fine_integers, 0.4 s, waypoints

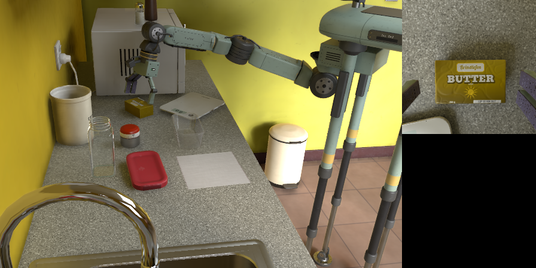R 704 557 58, 6 27 -96, 98 -19 1, 119. Camera -315 1574 647, 52 -72 -46, -80 -60 4
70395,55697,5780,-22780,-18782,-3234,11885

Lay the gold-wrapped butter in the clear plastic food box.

70642,56073,2807,-22648,-18931,-3195,11194
